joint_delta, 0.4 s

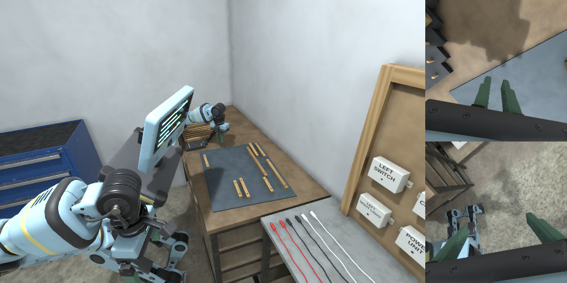R joints 66 138 1 111 144 -105 15, 272 -418 284, 0 0 -100, 0 -100 0, 110. L joints 95 90 -38 112 98 -110 85, 389 498 73, 0 0 -100, 88 -47 0, 21. Torso joints 275. Base. Camera 486 -699 759, -11 86 -50, 99 8 -8

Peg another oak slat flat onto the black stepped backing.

R500499499502499501501500 L658308371449441445754500 T501 B500500500
